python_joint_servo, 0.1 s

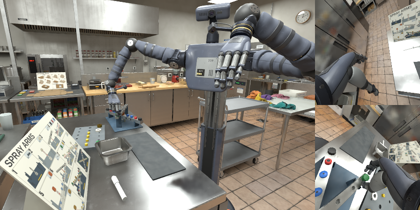R joints -46 119 -24 86 21 47 40, 362 -514 1026, 1 0 -100, 45 89 0, 30, tips 15 24 125, 24 70 126, 6 69 125, -10 40 66, -22 39 59. L joints 81 49 -53 107 63 -97 47, 564 237 1328, 0 0 -100, -100 0 0, 96, tips 15 12 123, 21 -106 124, 4 -106 125, -13 -107 122, -28 -104 102. Torso joints 891. Base. Camera 1100 383 1392, -77 -58 -26, -60 80 1
right.servo_j([-0.799, 2.079, -0.413, 1.502, 0.361, 0.826, 0.702])
right.gripper.move(0.030)
right.move_thumb(0.015, 0.024, 0.125)
right.move_index(0.024, 0.070, 0.126)
right.move_middle(0.006, 0.069, 0.125)
right.move_ring(-0.010, 0.040, 0.066)
right.move_little(-0.022, 0.039, 0.059)
left.servo_j([1.409, 0.863, -0.929, 1.875, 1.094, -1.687, 0.817])
left.gripper.move(0.096)
left.move_thumb(0.015, 0.012, 0.123)
left.move_index(0.021, -0.106, 0.124)
left.move_middle(0.004, -0.106, 0.125)
left.move_ring(-0.013, -0.107, 0.122)
left.move_little(-0.028, -0.104, 0.102)
torso.move(0.891)
base.move(0.000, 0.000, 0.000)

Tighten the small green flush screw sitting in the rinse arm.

right.servo_j([-0.975, 2.138, -0.257, 1.360, 0.156, 1.052, 0.564])
right.move_index(0.024, 0.069, 0.126)
right.move_ring(-0.010, 0.040, 0.065)
right.move_little(-0.021, 0.039, 0.059)
left.servo_j([1.409, 0.865, -0.928, 1.874, 1.095, -1.686, 0.816])
